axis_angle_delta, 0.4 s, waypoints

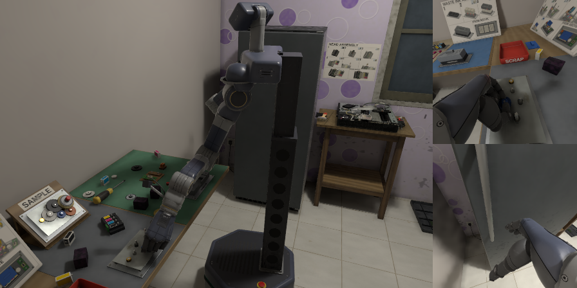R 180 -764 136, 40 -36 -84, -67 -75 0, 96, tips 15 -12 123, 21 106 124, 4 106 125, -13 107 122, -28 104 102. L 308 644 23, 44 5 -90, 11 -99 0, 3, tips 18 -34 106, 18 -58 107, 6 -44 67, -10 -41 61, -22 -40 55. Base. Camera -71 1358 733, 18 -90 -40, -98 -20 1

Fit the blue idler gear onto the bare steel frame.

right position: 0.0 -0.1 -0.1; rotation: 0.33 -0.37 0.87 0.1; thumb: 0.0 0.0 0.0
left position: 0.1 0.1 -0.1; rotation: -0.26 -0.28 -0.92 0.2; gripper: 0.5; thumb: 0.0 0.2 0.0; index: -0.1 -0.2 0.0; middle: 0.0 0.0 0.0; ring: 0.0 0.0 -0.1; little: 0.1 0.0 -0.1
base: 0.0 0.0 0.0
